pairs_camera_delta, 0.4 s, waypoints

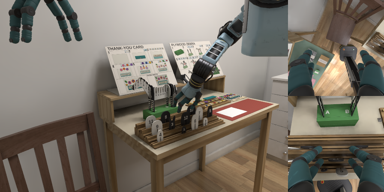R 190 47 959, -23 72 65, 85 -17 49, 64, tips 19 -41 131, 19 40 131, -19 40 132, -19 -41 132. L -206 -131 438, 5 96 26, 45 -26 85, 112, tips 19 66 131, 19 -66 131, -19 -66 131, -19 66 131. Base. Camera 427, -4 -96 -26

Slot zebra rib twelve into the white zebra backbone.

R: position x=+1 y=+24 z=+6 grip=+1 thumb thumb_x=+0 thumb_y=+0 thumb_z=+0 index index_x=+0 index_y=+0 index_z=+0 middle middle_x=+0 middle_y=+1 middle_z=+0 ring ring_x=+0 ring_y=+0 ring_z=+0 | L: position x=+0 y=+0 z=+0 rotation rx=+0.0 ry=+0.0 rz=-0.1 | base forward=+0 left=+0 turn_left=+0.0
